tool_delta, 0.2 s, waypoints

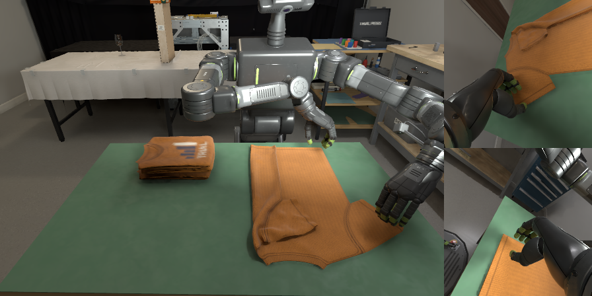R 325 461 814, 0 100 0, 99 0 -15, 31, tips 15 24 124, 21 70 125, 4 70 125, -13 71 122, -28 72 109. L 404 474 482, 0 100 0, 89 0 46, 32, tips 15 -23 124, 21 -70 125, 4 -70 125, -12 -71 121, -28 -73 109. Base. Camera 510, -1 51 86, 100 2 0

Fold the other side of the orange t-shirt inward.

R510511508500500493501t500500500m500500500r500500500l500499500 L500500500t500500500i500500500m500500500r500500500l500500500 B500500500
